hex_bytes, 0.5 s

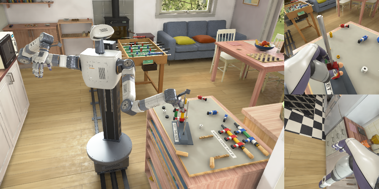R -630 576 1295, 0 100 0, -18 0 -98, 96, tips 15 -12 123, 21 106 124, 4 106 125, -13 107 122, -28 104 102. L 286 775 1174, 47 88 0, -5 3 -100, 4, tips 15 -34 124, 17 -61 125, 6 -45 63, -10 -43 56, -22 -42 51. Base. Camera 932, 1 49 87, 100 -2 0

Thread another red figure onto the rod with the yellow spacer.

8008008008008008000008008008008008008008008008008008008008008008007FD803807800800800CA97E493283C7D66D98458007FA83A80381E83680681A81C800800800
